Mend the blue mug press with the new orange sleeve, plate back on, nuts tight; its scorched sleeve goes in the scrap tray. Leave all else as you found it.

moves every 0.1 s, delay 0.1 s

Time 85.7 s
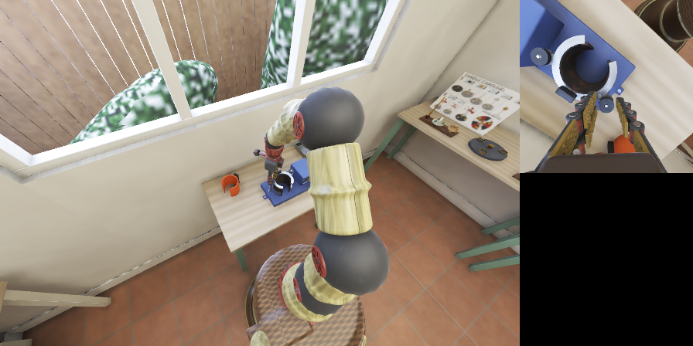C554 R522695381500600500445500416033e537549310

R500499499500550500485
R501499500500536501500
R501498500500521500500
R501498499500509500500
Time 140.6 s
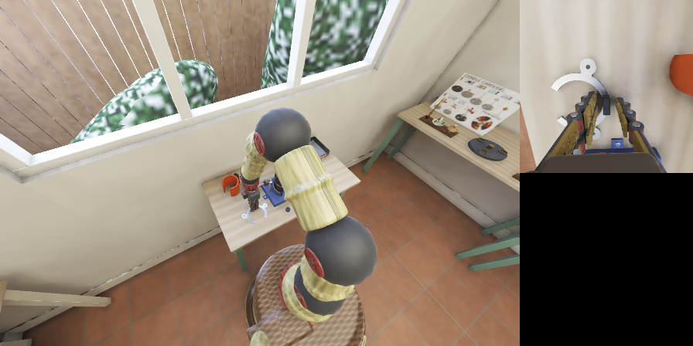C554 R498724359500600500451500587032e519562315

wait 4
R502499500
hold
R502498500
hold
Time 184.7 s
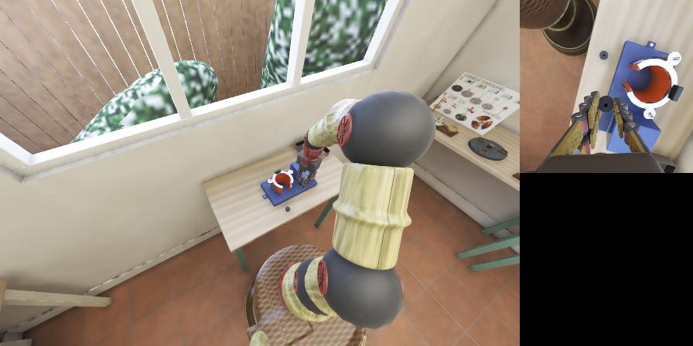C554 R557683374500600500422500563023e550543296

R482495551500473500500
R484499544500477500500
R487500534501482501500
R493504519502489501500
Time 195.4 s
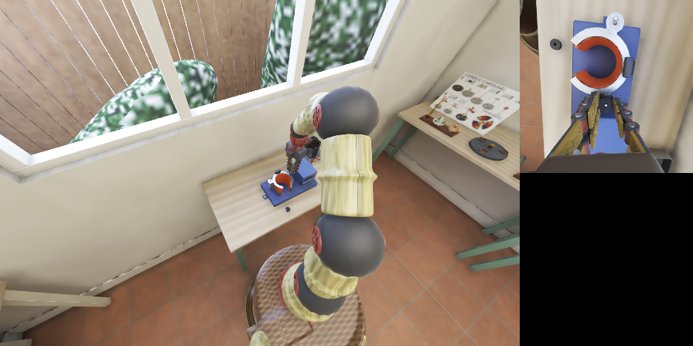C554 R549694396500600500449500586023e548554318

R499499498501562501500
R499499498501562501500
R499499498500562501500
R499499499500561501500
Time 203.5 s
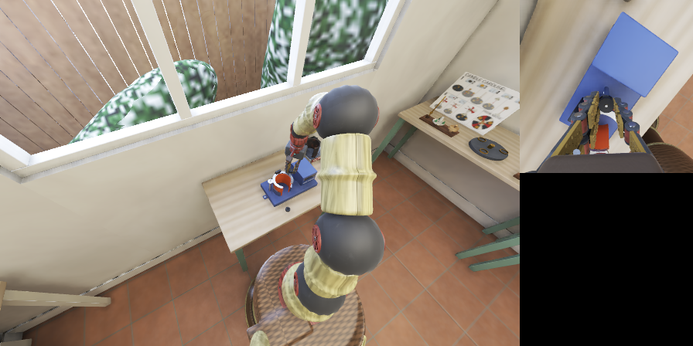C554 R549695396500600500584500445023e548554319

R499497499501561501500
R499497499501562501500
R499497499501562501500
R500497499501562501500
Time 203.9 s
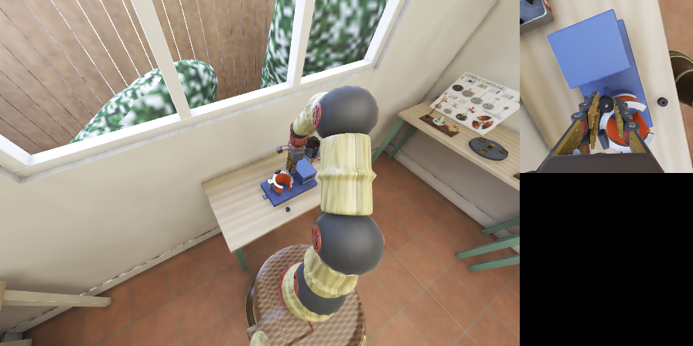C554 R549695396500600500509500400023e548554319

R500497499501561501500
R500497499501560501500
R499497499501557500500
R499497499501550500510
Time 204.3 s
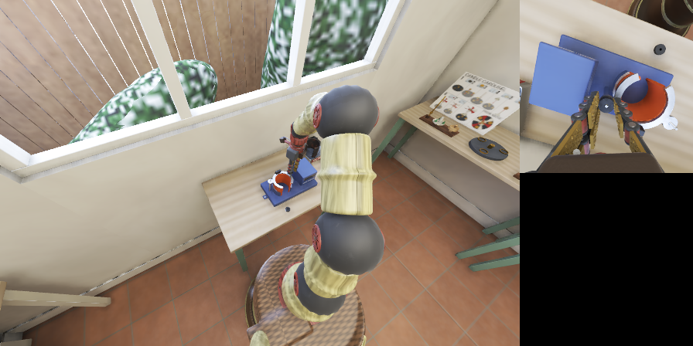C554 R549695396500600500429500430023e548554319

R499497499501536500500
R499497499501521500500
R500497499500510500500
R500498498500503500500
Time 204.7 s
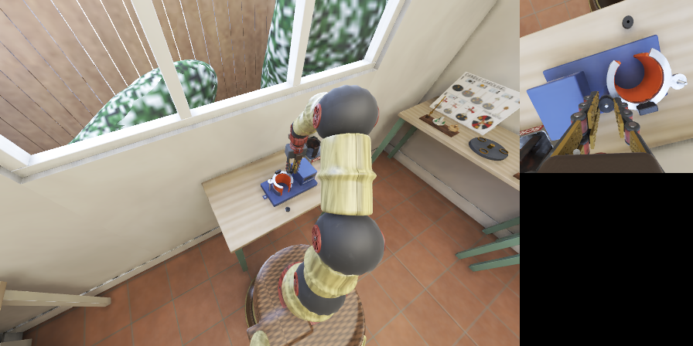C554 R549694397500600500402500479029e548554319

hold
hold
hold
hold
R500499499500475500500
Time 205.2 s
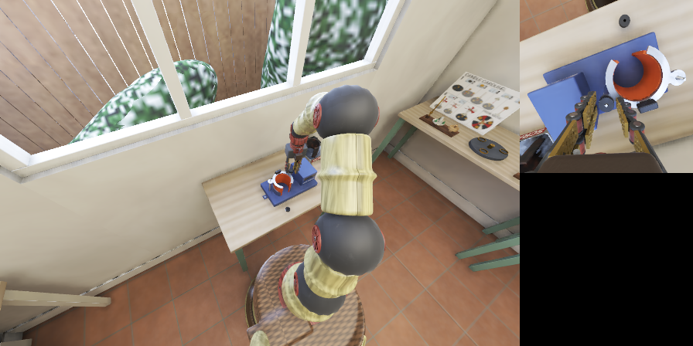C554 R549694396500600500402500480034e548554319

R500499499500450499500
R500498499500439499500
R499498498500439499500
R499498498500439500500
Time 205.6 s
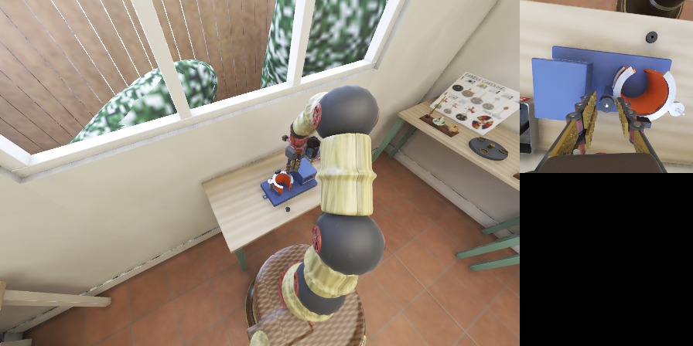C554 R549695396500600500436500423033e548553319

R500498499500439500500
R500498499500438499500
R500498499500438499500
R499499499500438499500
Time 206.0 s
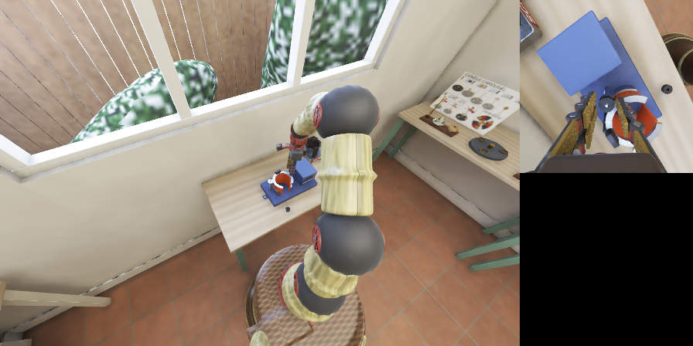C554 R549695396500600500509500400034e548553319

R500498499500439499500
R500498498500439499500
R500498499500439499500
R500499499499438499500
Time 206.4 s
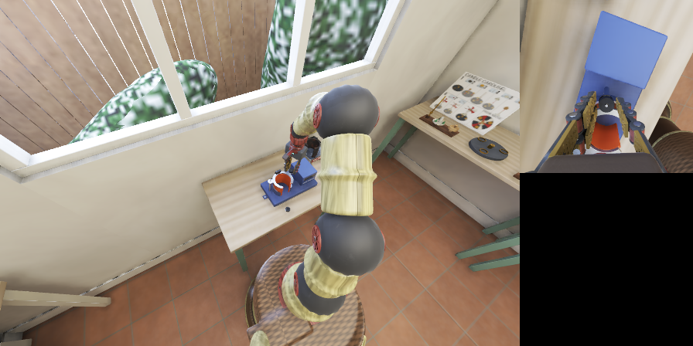C554 R549694396500600501584500445033e548553319

R500499499499438499500
R499498499500439499500
R499498498500439500500
R500498498500438500500
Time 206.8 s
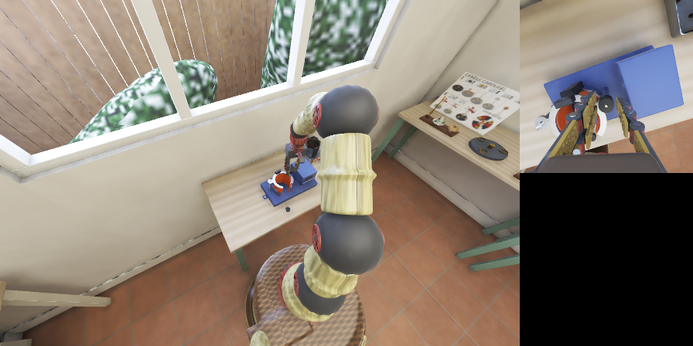C554 R549695396500600500591500541033e548553319

R500498499500438499500
R500498499500439499500
R500498499500439499500
R500499499500438499500
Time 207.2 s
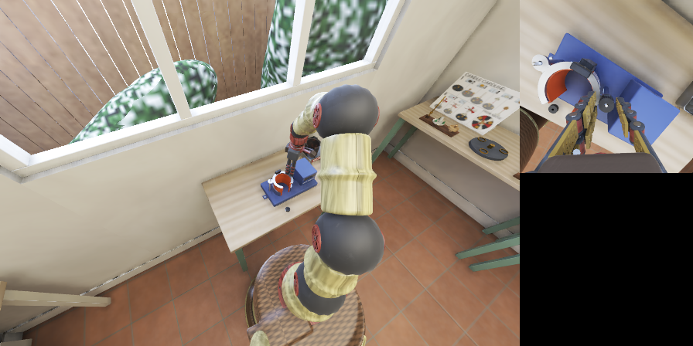C554 R549694396500600500524500597033e548553319

R499499499500438499500
R499498499500439500500
R500498499500440500500
R500498498500443499500
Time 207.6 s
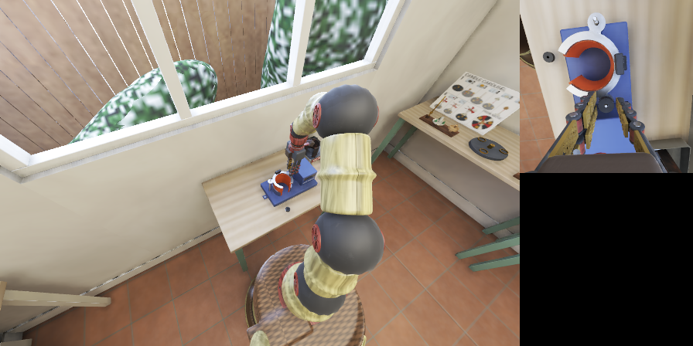C554 R549695397500600500439500580033e548553319

R500498498500450499485
R499498499500465500500
R500498499500479500500
R500499499500490500500
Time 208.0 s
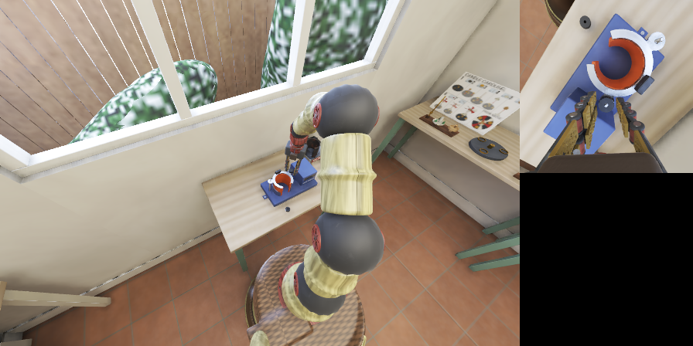C554 R549695396500600500404500529033e548553319

Re499505499
hold
hold
hold
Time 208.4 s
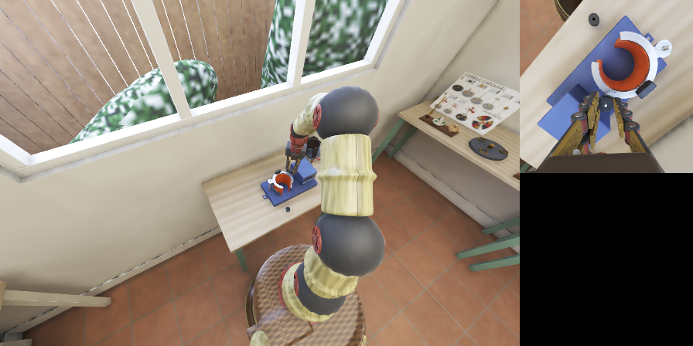C554 R549695397500600500403500523024e548554319

hold
R500498498500525500500
R500498498500550500500
R500498498500561501500
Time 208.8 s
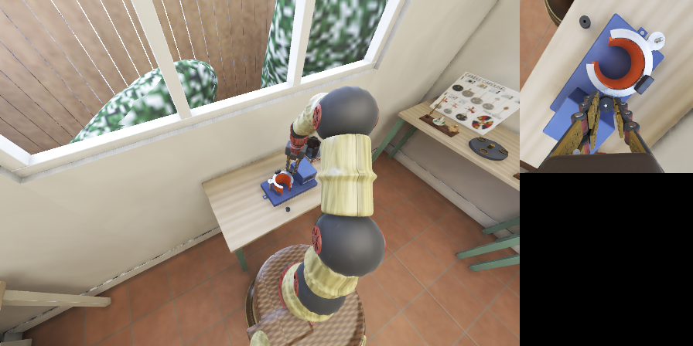C554 R549695396500600500411500546023e548554319

R500498498501561501500
R500498498501561501500
R500498498500562501500
R499498498500562501500
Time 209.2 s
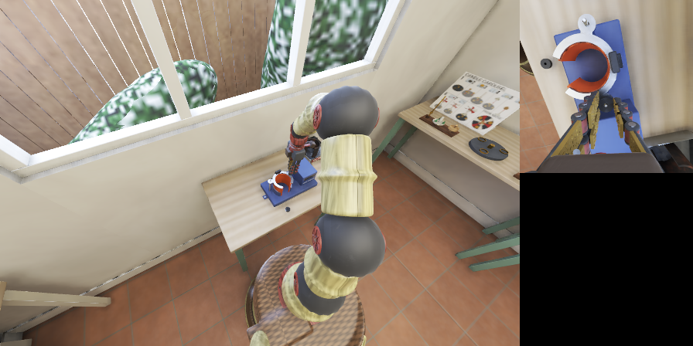C554 R549695396500600500480500598023e548554318

R499498498500562501500
R499498498500561501500
R499498498500561501500
R499498499500562501500
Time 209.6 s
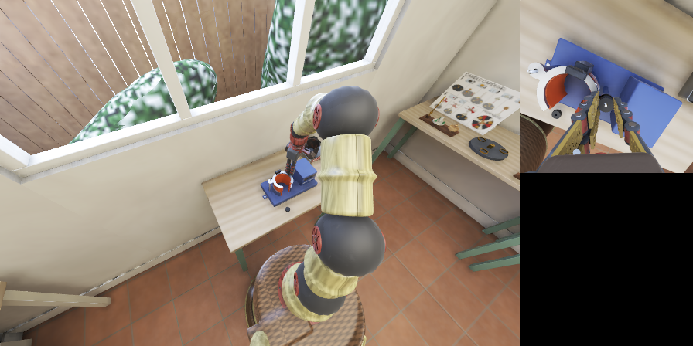C554 R549695396500600500572500569023e548554319

R499498499501562501500
R499498499501561501500
R499498499501561501500
R499498499500562501500
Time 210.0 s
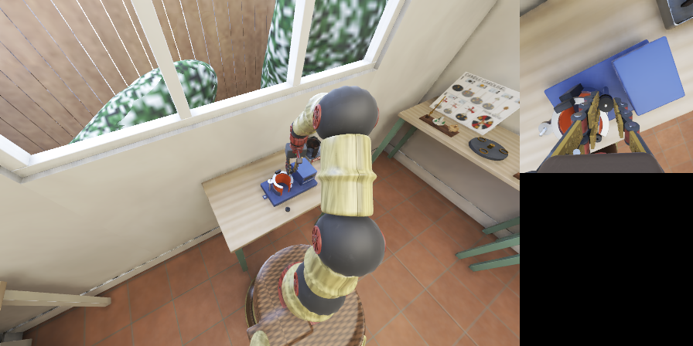C554 R549695396501600500600499498023e547554319

R499498499501562501500
R499498500501562501500
R499498500501562501500
R499498500501561501500
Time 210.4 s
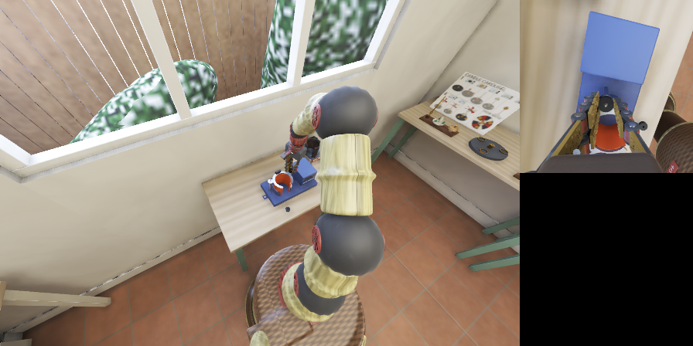C554 R549695396501600499551499414023e547554320

R500498500502561501500
R500498500502562501500
R500498500502562501500
R500498500501562501500
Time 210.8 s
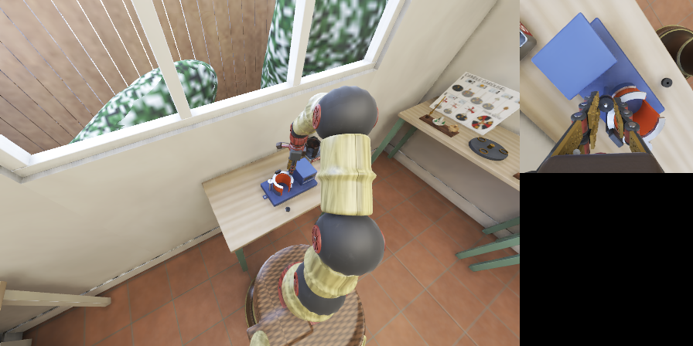C554 R549695396500600499476499403023e548554319

R500498499501561500500
R500498499501556500500
R500498499501549500510
R500498499501536500500
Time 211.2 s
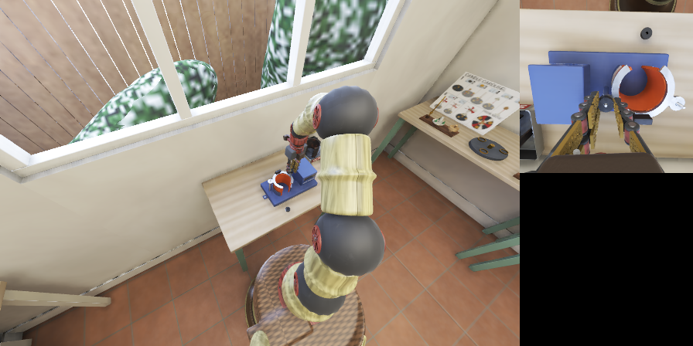C554 R549695396500600500411500454023e548554319

R500498499500522500500
R500498499500510500500
hold
R500499498
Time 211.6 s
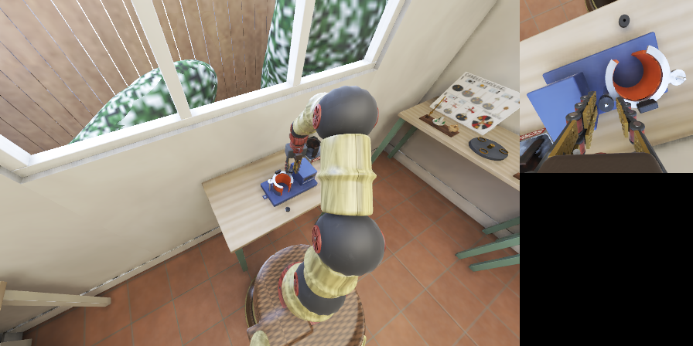C554 R549695397500600500402500481033e548554319

hold
hold
hold
R500498499500475500500
R500498499500450499500
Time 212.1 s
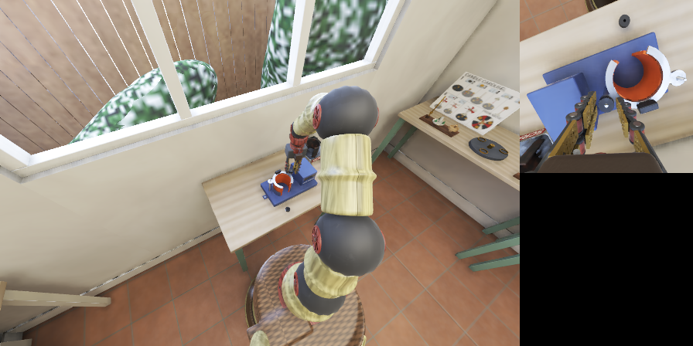C554 R549695396500600500402500480033e548554319

R500498499500439499500
R499499499500439500500
R499499499500439500500
R500498498500438499500
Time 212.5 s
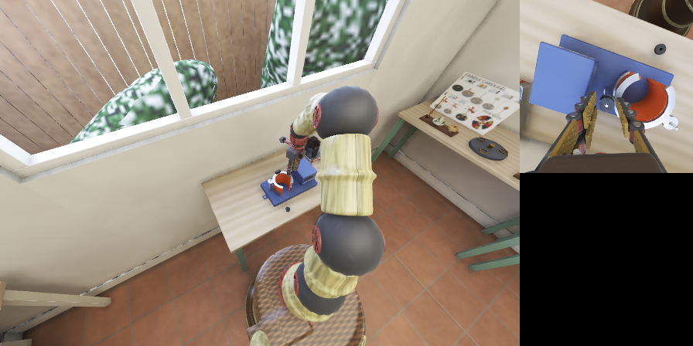C554 R549695396500600500445500416033e548554319

R500498498500438499500
R500498499500439499500
R500498499500439500500
R500498499500440500500
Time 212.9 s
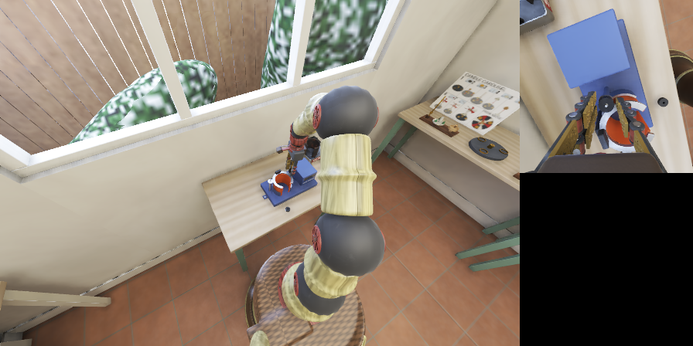C554 R549695396500600500531500405033e548554319

R500499499500446499500
R500499499500454499500
R499498499500461499500
R499498499500466500466
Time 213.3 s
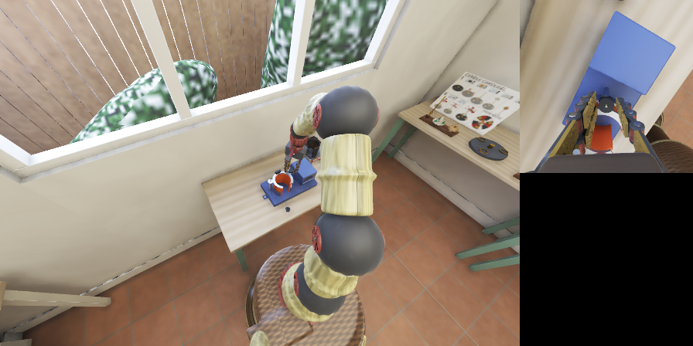C554 R549695396500600500592500461033e548554319

R500498498500474500500
R500498498500483500500
R500498499500491500500
hold
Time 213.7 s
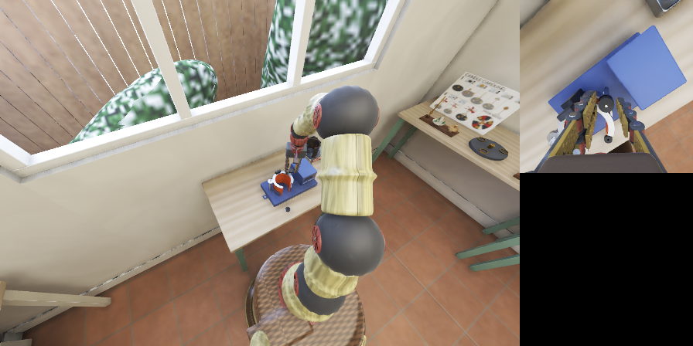C554 R549695396500600500600500493033e548554319

hold
hold
hold
hold
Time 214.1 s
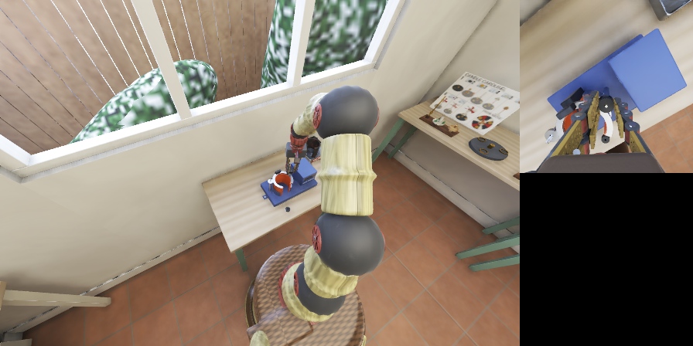C554 R549695396500600500600500496024e548554319

R499498498500525500500
R499498498500550500500
R499498498500561500500
R499498499500561501500
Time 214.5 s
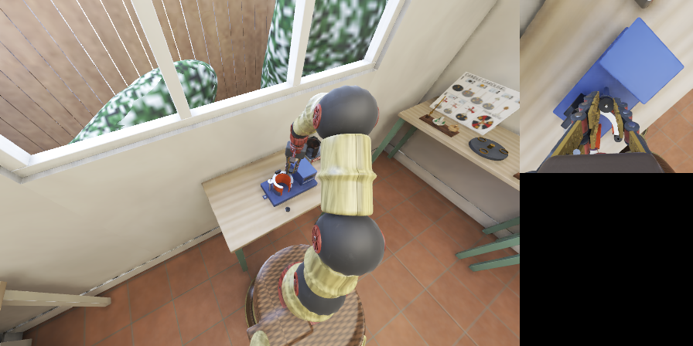C554 R549695396500600500592500462023e548554319

R499498499501561501500
R499498499501562501500
R499498499501562501500
R499498499501561501500
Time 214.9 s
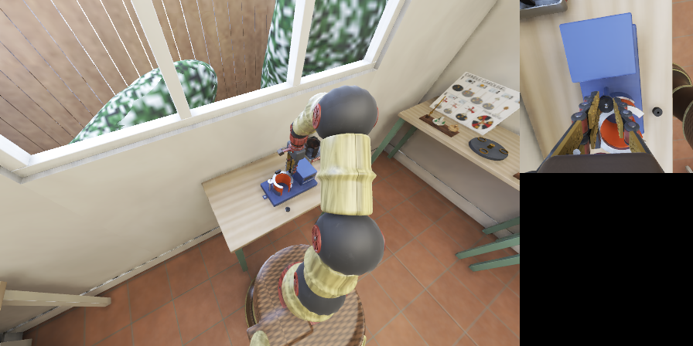C554 R549695396501600500528499404023e547554319

R499498499501560501500
R499498499501556501500
R499498499501541500500
R499498499501524500500
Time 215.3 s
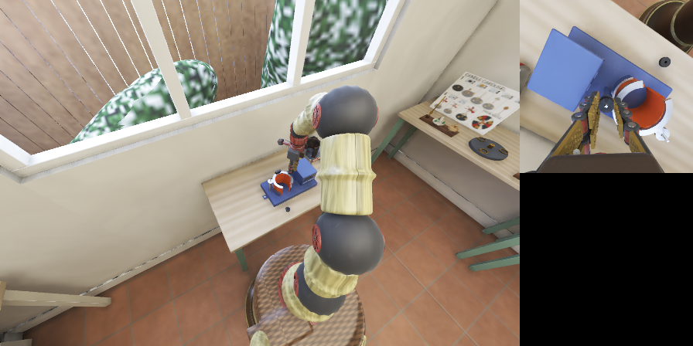C554 R549695396500600499446500416023e548554319

R499498500501512500500
hold
hold
R500498500501501500517
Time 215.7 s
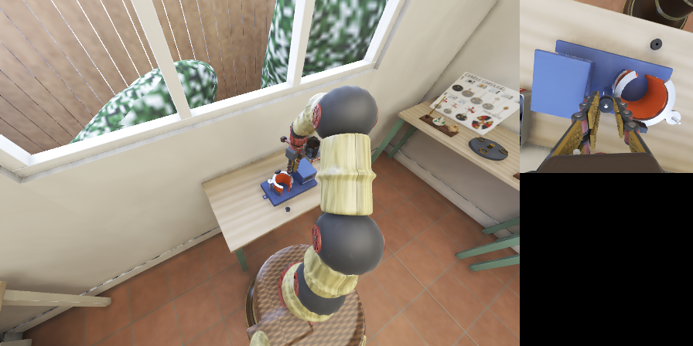C554 R549695396500600500429500430023e547554320

hold
hold
hold
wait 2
R500498498
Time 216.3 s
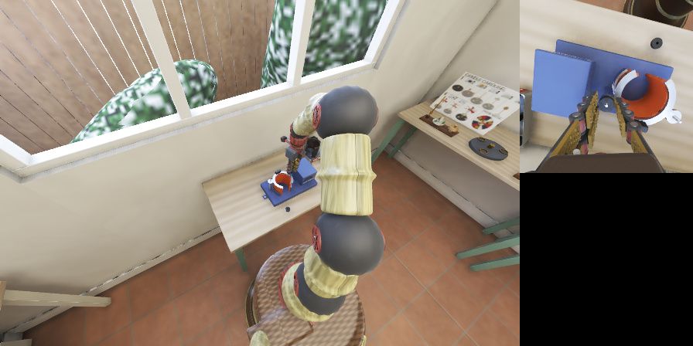C554 R549695397500600500428500430035e548554319

hold
hold
hold
R499488499
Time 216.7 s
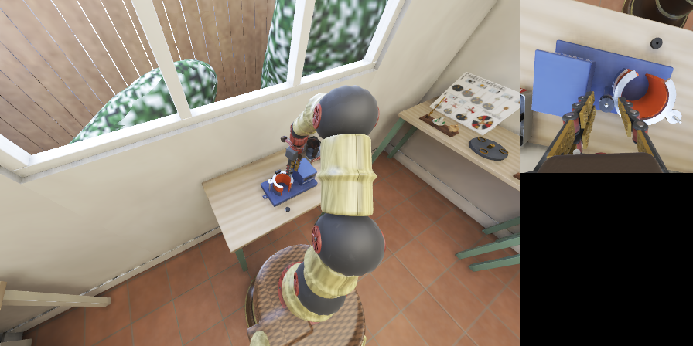C554 R549695396500600500428501430040e548554319

R499479499500499500500
R499476497500497500500
R499483493500493500500
R498489487500486500500
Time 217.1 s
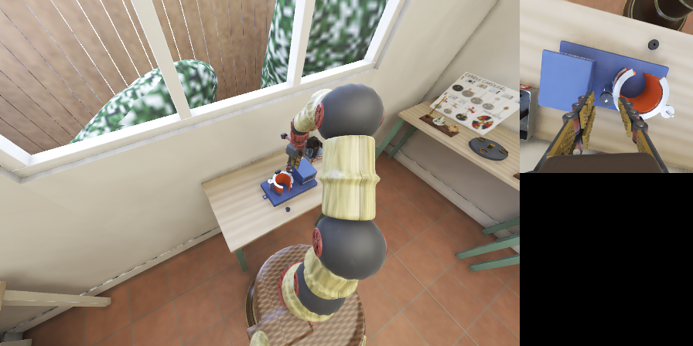C554 R549689396500600500430501429040e548551316

R497494478499477500500
R496497467499464500500
R496497459500453499500e498492473
R495498454500448499500
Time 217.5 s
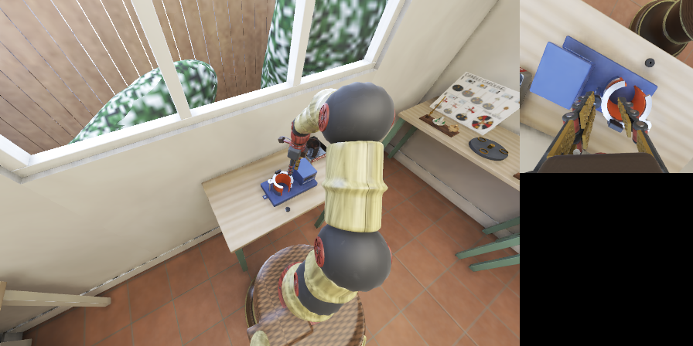C554 R548686388500600500457500410040e547547308

R495499452499447499500
R495503456499447500500
R496511460499447500500
R496519468499447499500
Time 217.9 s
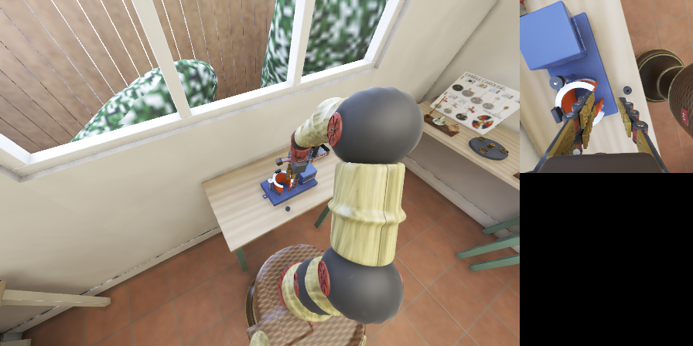C554 R546685370500600501532501405040e546542295

R497528473499447499500
R498536480499446500500
R499542485499446500500
R500542490500448499500
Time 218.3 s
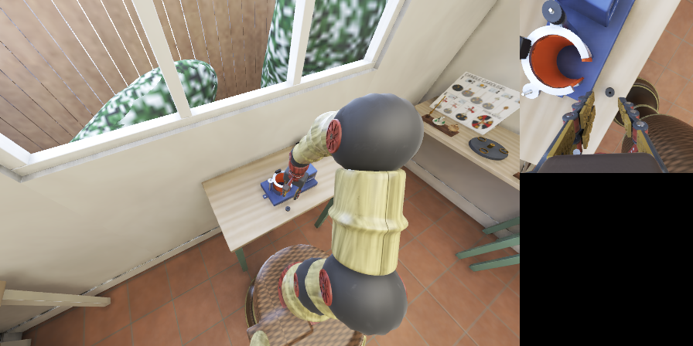C554 R545699357500600500593500464040e546546299

R500538492500450499500
R500527494500460500500
R500516497500472500500
R501506499501485500500
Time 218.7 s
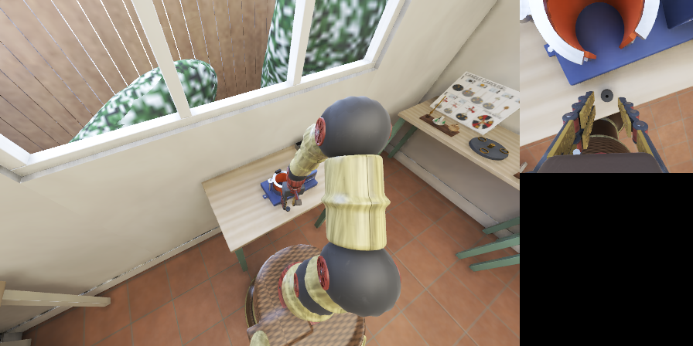C554 R545714354500600499596500528040e546552307

hold
hold
hold
R500505499e499502513
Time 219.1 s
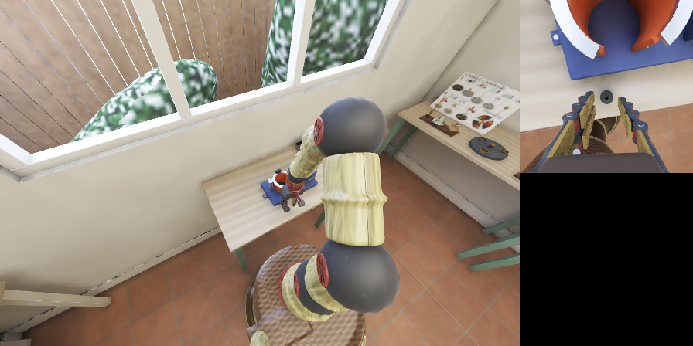C554 R545715354500600500593500536040e546552307

R500511499e499505517
R501515499e500509517
R501515499e500511513
R500511499
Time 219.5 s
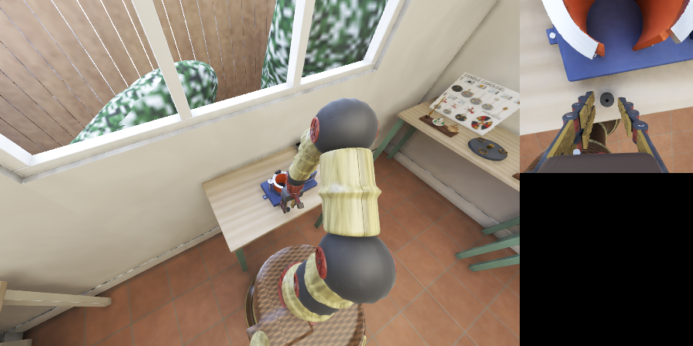C554 R545722354500600500593500536040e546557314

R500508499
R500504498
hold
hold
